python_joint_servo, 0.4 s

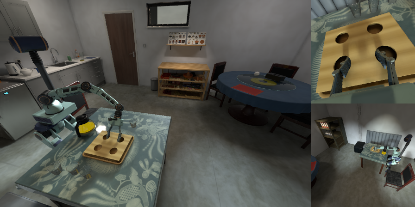R joints -28 76 -42 58 -2 61 -78, 672 -94 796, 0 -69 -73, -100 0 -1, 87. Torso joints 309. Base. Camera 1188 -682 1579, -20 83 -52, 97 23 -1
arm.servo_j([-0.484, 1.324, -0.741, 1.014, -0.029, 1.064, -1.353])
arm.gripper.move(0.087)
torso.move(0.309)
base.move(0.000, 0.000, 0.000)

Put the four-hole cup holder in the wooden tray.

arm.servo_j([-0.515, 1.338, -0.733, 0.966, -0.032, 1.125, -1.317])
arm.gripper.move(0.070)
